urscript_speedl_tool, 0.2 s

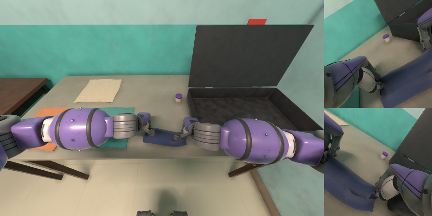R 108 476 253, -7 100 2, 8 -1 100, 0, tips 16 39 124, 22 52 126, 3 44 124, -12 47 122. L -71 476 279, 7 100 0, -14 1 -99, 0, tips 15 -37 125, 21 -51 126, 5 -49 125, -12 -47 122. Base. Head 0 49. Camera 518, 0 75 66, 100 0 0

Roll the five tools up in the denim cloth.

speedl(in_tool([0.004, 0.044, -0.012, 0.00, 0.00, 0.00]), a=5) # right
rq_move(255) # right
set_thumb([0.000, 0.000, 0.000]) # right
set_index([0.000, 0.000, 0.000]) # right
set_middle([0.000, 0.000, 0.000]) # right
set_ring([0.000, 0.000, 0.000]) # right
speedl(in_tool([-0.002, -0.029, -0.016, 0.00, 0.00, 0.00]), a=5) # left
rq_move(255) # left
set_thumb([0.000, 0.000, 0.000]) # left
set_index([0.000, 0.000, 0.000]) # left
set_middle([0.000, 0.000, 0.000]) # left
set_ring([0.000, 0.000, 0.000]) # left
set_base([0.000, 0.000, 0.00])
set_head([0.00, 0.00])
